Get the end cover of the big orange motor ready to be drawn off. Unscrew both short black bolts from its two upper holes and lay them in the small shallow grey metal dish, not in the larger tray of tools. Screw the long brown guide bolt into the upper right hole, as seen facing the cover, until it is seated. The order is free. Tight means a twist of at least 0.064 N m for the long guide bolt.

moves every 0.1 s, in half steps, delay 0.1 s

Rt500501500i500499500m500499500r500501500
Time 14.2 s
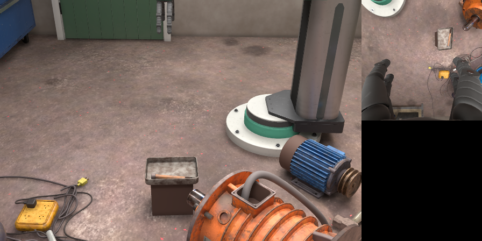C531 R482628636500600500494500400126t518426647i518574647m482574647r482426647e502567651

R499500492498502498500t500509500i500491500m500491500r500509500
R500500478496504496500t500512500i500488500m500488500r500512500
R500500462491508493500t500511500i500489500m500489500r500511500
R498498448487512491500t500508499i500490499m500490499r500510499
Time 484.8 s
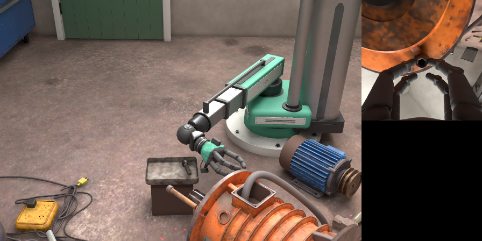C531 R542721534568513428566531568020t518482647i518518647m482515647r482483647e514713599

Rt500507498i500491497m500494497r500506497
Rt499516494i500477490m500482491r500519491
Rt500524489i500466482m500472483r500528483
R500502500495500507500t500525487i500463479m500473483r500527483
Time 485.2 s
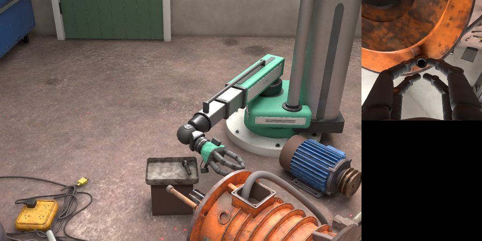C531 R542721534568513428566531568018t519483647i518517647m482507644r482492644e514713599

R504504504470494536500m500475485
R507508509443488565500r500525485
R507512511430484580500
R507514509429482584500t499524488
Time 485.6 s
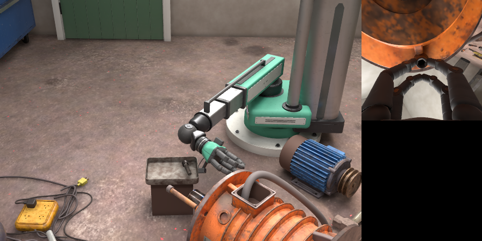C531 R543722535567515428552560561016t519484646i518516646m482505643r482495643e516713600

R505516508429480584500
R501518506431478586500
R498520504431478586500
R496520500431476586500
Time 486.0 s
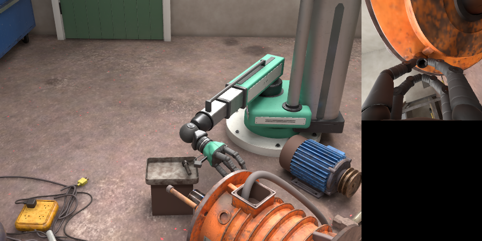C531 R544725536567519428492598519016t519485645i518517647m482505643r482495643e517713601

R492518499431474584500t500522490i500461478
R490516497436474578500t500517493i500469485m500481489r500519489
R493512495461484549500t500506498i500489496m500493497r500507497
R498506496486494518500t499500499i500502499m500501500r500499500
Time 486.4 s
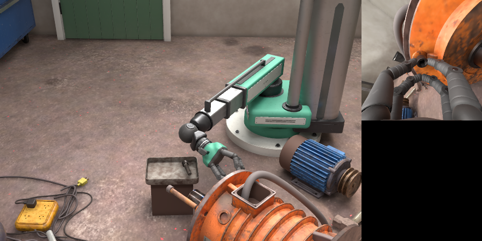C531 R542728537566525429438572467016t520485646i518517648m482505643r482495643e516713601

Rt499499499i500503499m500502500r500498500
R500502498498498502500t499498500i500505500m500503500r500497500
Rt500497500i500506500m500504500r500497500
Rt500495500i500507499m500511501r500490501
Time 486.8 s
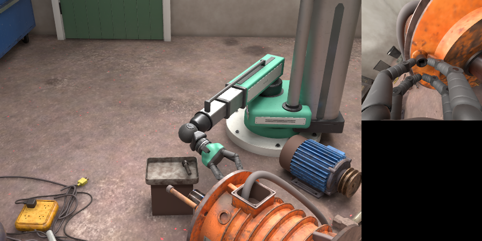C531 R542729537566526429434564462020t519482646i518517648m482507643r482492644e516713601

Rt499494500i500508499m500512502r500489502
Rt499497500m500510502r500490502
Rt500501501i500508500m500506502r500493502
R502498496505500493500i500508501m500504502
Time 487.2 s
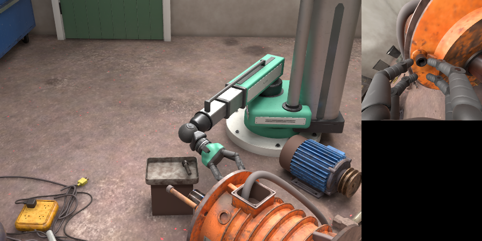C531 R542729537566526429433564461027t518476646i518519646m482518645r482482645e516713601

R502494500530510464500i500509501
R504490504555520433500i500509502
R506486503567524418500i500510502
R506484499569524416500
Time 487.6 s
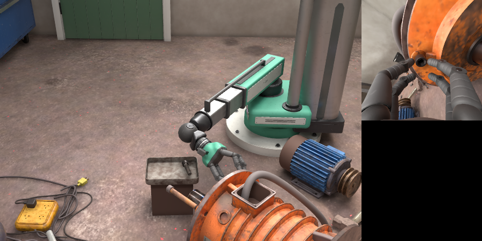C531 R542727537566524429450585482026t519478647i518521645m482522647r482478646e516713601

R504484498569522416500i500504501
R502484496569520416500i500497500
R497486494569520416500i500494500
R495486492571518416500
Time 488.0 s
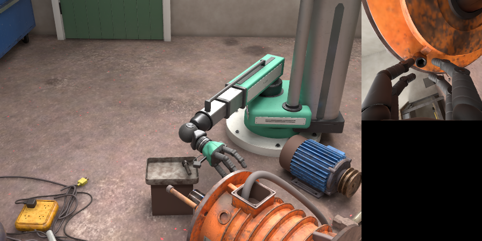C531 R543724537567518428512593535034t519478647i518528647m482522647r482478646e516713601

R495488489571516418500
R494492485566514424500t500505500i500496500m500495500r500504500
R497496490541510453500i500494500m500494500
Rt500506500r500505500
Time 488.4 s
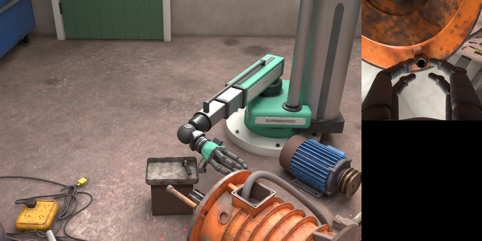C531 R542721534568514428563540567027t519479647i518522647m482521647r482479646e515713599

R500502500502500498500t500501500i500494500m500494500r500504501
Ri500499499m500494499r500505500
Ri500499499m500494500r500505500
Rr500506499
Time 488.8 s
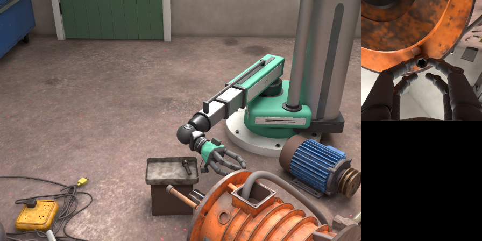C531 R542721534568513428566531568021t519482647i518519647m482514647r482484647e514713599

Rt500507497i500491497m500494497r500507497
Rt500516494i500478492m500483491r500518492
Rt500516493i500477491m500482490r500517491
R500500500494500505500t500512496i500482494m500491496r500509496
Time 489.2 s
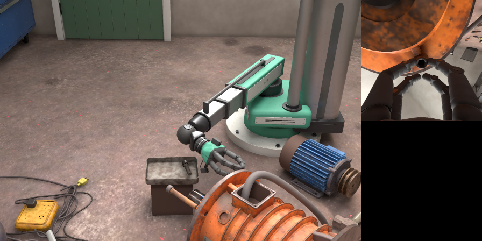C531 R542721534568513428566531568018t519483646i518517646m482506644r482492644e514713599

R505504506470494534500t499514494i500479491m500489494r500511494
R509508509441488567500t499517493i500476489m500485492r500514492
R509512509430484580500t499519491i500472486m500482490r500518490
R507514509429482582500t500521490i500469484m500479488r500520488
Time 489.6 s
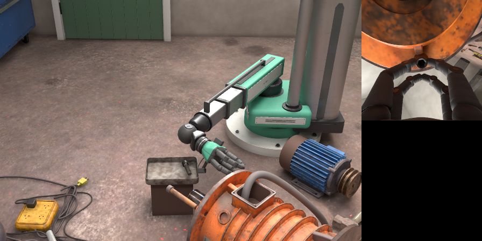C531 R543722535567515428551561560018t519483646i518517647m482505643r482494643e516713600

R505516508431480584500t500524488i500466481m500477485r500523486
R503518506431478584500i500464480m500475484r500524485
R498518502431478584500m500476485
R494518501431476584500t499523489
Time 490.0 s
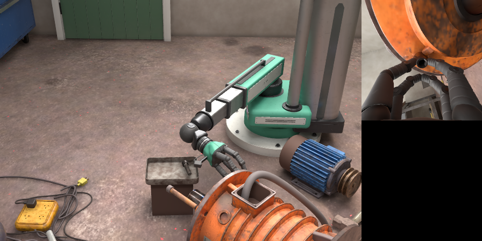C531 R544725537567519428492598519017t520485646i518517647m482504643r482494643e517713601

R492518499433474584500
R490516497436476578500t499517493i500471486m500481490r500519490
R493510495461484549500t500506498i500490496m500493497r500507497
R498504496486494518500t500500499i500502500m500501500r500499500
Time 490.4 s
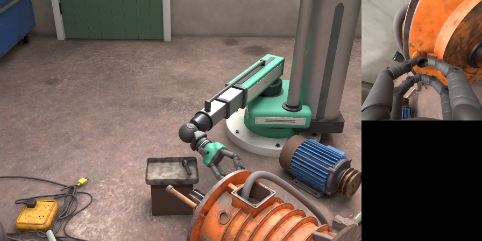C531 R542728537566525429438571467017t520485646i518517647m482504643r482494643e516713601

Rt500499499i500503500m500502500r500498500
Rt499498500i500505500m500503500r500497500
Rt499497500i500506500m500504500r500496500
Rt499495500i500507499m500511501r500490501
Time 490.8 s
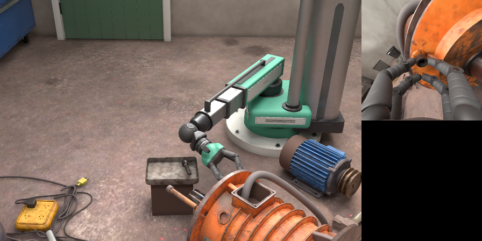C531 R542729537565526429433564461021t520481646i518518647m482507644r482491644e516713601

Rt499494500i500507499m500512502r500489502
Rt499498501i500508500m500511503
Rt500501501i500508501m500507502r500494502
Ri500509501
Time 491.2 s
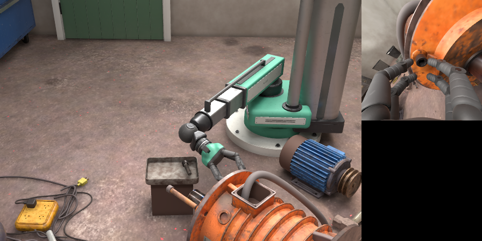C531 R542729537565526429433563461027t518476646i518519645m482519646r482481645e516713601

Rt500501500
Ri500510501
Ri500510502m500501500
Ri500511502r500499500
hold
Ri500511503
Ri500512503
hold
Ri500513503
hold
Ri500513503
R499500494507500493500i500513502
R502496498530510464500i500514502
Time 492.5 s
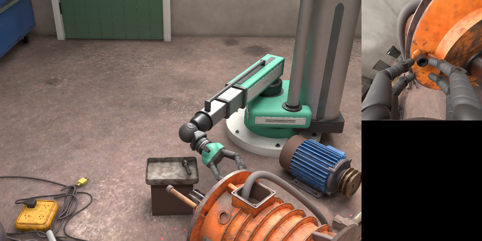C531 R542728537566526429433564461027t518478647i518521647m482522646r482478646e516713601

R504492504557520433500
R506488501569524416500i500515502
R506484497571524414500i500514502
R504482496571522414500
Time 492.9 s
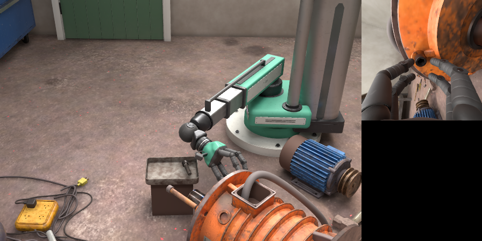C531 R543726538567522429471596502034t518478647i518528648m482522646r482478646e516713602

R499482494571522414500i500501500
R497484492571520416500i500491499
R495486492569518416500i500489498
R495488489571516418500i500490498
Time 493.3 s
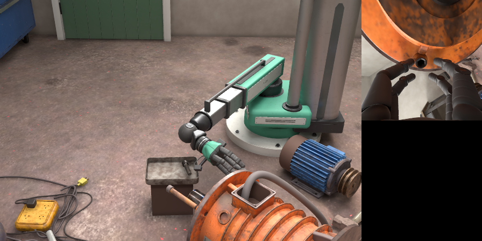C531 R543723536568516428536578551036t518478647i518530648m482522646r482478646e516713601

R494490487566514424500t500504500m500496500r500504500
R497496490541510453500t500505500i500495500
R500500496514504484500t500505500i500495500m500496500r500505500
Rt500505500m500496500r500504500
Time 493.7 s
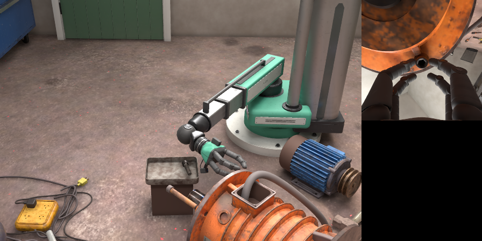C531 R542721534568513428566531568024t518481647i518522646m482519646r482481646e514713599

Rt500501500i500495500m500496500r500504500
Ri500499500m500496500r500504500
Rt500499499m500496500r500504500
Ri500501499m500496500r500504500
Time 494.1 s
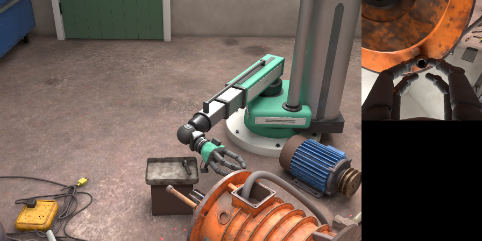C531 R542721534568514428566531568022t518482647i518519647m482515646r482485646e515713599

Rm500496500r500504500
Rt500510497i500486496m500489496r500511496
Rt500519492i500473489m500478488r500522488
Rt500522490i500469486m500475485r500525485
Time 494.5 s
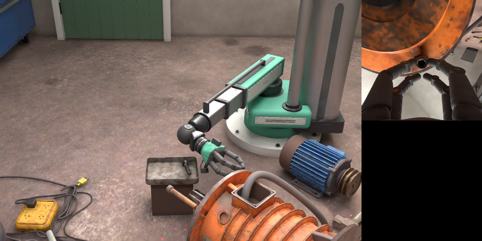C531 R542721534568514428566532568019t519483646i518518646m482508645r482493645e515713599

R500500502494498505500t500522489i500469484m500478486r500522486
R505502506470494534500t500524488i500467482m500476485r500524485
R507506509443488565500
R507510511430484580500
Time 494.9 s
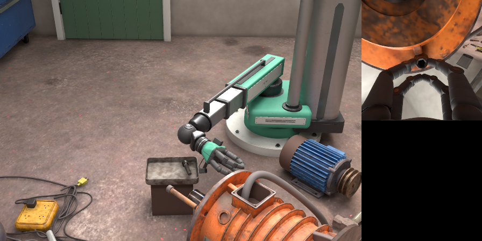C531 R543722535568514428557553563017t519484646i518517646m482505643r482495643e515713599

R507514509429482582500t499523489
R505516508431480584500
R501518506431480584500
R498518504431478584500i500466481
